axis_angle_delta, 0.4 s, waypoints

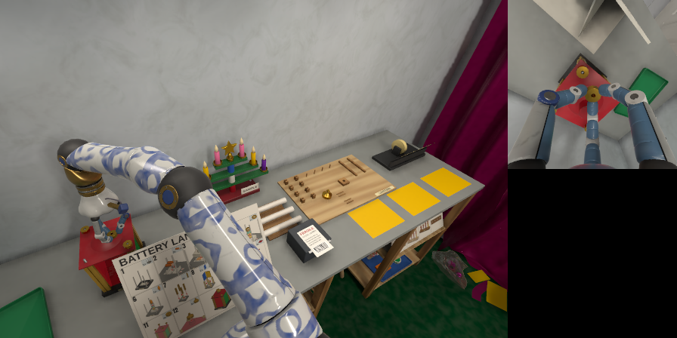R 579 285 258, -15 5 -99, -19 98 8, 20, tips 0 -17 147, 16 10 147, -15 9 146. Base. Camera 16 114 857, 68 -34 -65, -45 -89 0

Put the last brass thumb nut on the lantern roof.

position: 0.0 -0.1 0.0; rotation: 0.98 -0.04 -0.17 0.1; gripper: 0.5; thumb: -0.1 0.7 -0.3; index: -0.9 -0.7 -0.5; middle: 0.8 -0.3 -0.3
base: -0.1 5.0 0.0
